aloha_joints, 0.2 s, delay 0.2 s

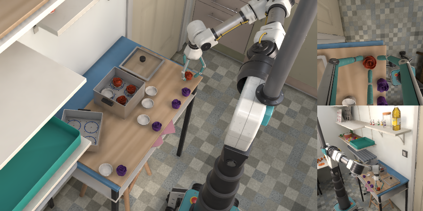R joints 57 90 -96 124 65 -58 -96, 332 -469 37, 0 1 -100, -74 68 1, 52, tips 0 -32 199, 28 16 200, -28 16 200. Torso joints 439. Base. Camera 53 949 1640, 17 -58 -79, -92 -38 8
[0.998, 1.573, -1.676, 2.167, 1.142, -1.020, -1.680, 0.30, 0.000, -0.032, 0.199, 0.028, 0.016, 0.200, -0.028, 0.016, 0.200, 0.439, 0.000, 0.000, 0.000]

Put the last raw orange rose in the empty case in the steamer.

[0.997, 1.573, -1.676, 2.168, 1.140, -1.019, -1.679, 0.23, 0.000, -0.027, 0.199, 0.023, 0.013, 0.200, -0.023, 0.013, 0.200, 0.439, 0.000, 0.000, 0.000]
